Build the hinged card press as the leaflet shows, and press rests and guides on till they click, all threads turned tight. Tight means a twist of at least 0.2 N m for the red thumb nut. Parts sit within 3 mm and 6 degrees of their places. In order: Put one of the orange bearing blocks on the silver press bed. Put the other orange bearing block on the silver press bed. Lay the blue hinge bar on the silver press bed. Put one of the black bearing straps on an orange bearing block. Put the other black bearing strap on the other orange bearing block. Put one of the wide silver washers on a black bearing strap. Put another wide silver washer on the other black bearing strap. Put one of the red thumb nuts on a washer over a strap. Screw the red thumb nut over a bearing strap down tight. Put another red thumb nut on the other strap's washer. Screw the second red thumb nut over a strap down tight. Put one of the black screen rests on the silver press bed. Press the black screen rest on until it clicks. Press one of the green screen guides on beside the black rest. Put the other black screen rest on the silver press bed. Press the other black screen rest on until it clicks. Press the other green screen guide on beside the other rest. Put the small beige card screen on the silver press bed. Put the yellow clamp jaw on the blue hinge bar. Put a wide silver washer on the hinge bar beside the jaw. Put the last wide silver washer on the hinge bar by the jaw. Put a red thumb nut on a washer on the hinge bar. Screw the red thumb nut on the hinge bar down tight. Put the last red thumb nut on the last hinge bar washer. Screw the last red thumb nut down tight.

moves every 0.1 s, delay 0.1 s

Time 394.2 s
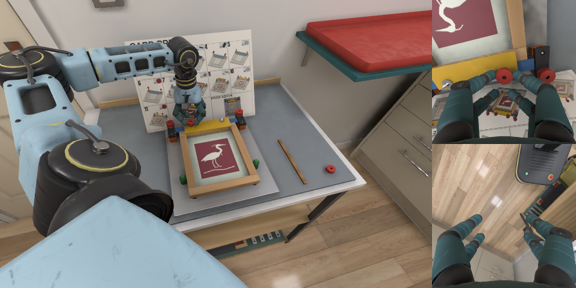C550 R608595222500600500423500563070t519457631i519543631m481543631r481457631e596551147 L479613375500600500400500507024t519520631i519480631m481484630r481515630e418549329 E546550

L511500494500576500500t500485495i500523491m500520492r500481491
L510499491500578500500t500477490i500533483m500529483r500471483
L508499490500578500500t500477490i500532483
L506499488500578500500t499477489i500532482m500521487
L503499487500578500500t499477490
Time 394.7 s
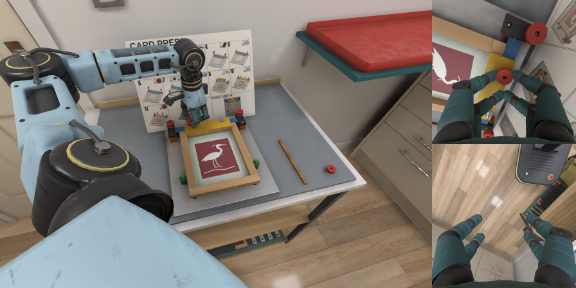C550 R608595222500600500423500563070t519457631i519543631m481543631r481457631e596551147 L483613372500600500455500589019t519519630i519483630m481495626r481505626e419551330 E546550

L500499486500578500500
L498498486500578500500
L495499487500578500500
L493499488500578500500
L491499490500578500500e492494493
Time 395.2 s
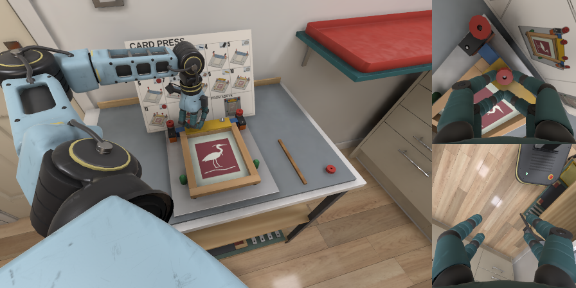C550 R608595222500600500423500563070t519457631i519543631m481543631r481457631e596551147 L483613367500600500556500583019t518519630i519483630m481495627r481505626e418549329 E546550

L490499492500578500500e492495492
L488499494500578500500e492495492
L488499496500578500500e492496492
L487498499500577500500e494494493
L488499501500577500500e494497494
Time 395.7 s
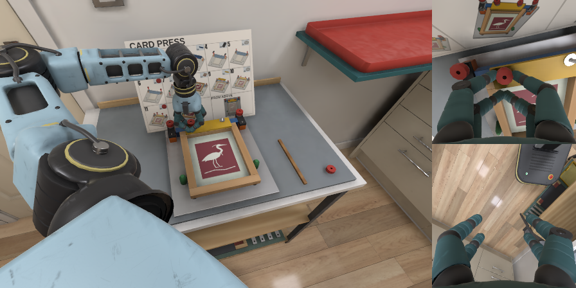C550 R608595222500600500423500563070t519457631i519543631m481543631r481457631e596551146 L479613366500600500600500492019t518518630i519483630m481495627r481505626e415546326 E546550

L488499503500578500500e497496496
L490499506500578500500e498499498
L491499507500578500500
L494499509500578500500
L496499510500578500500
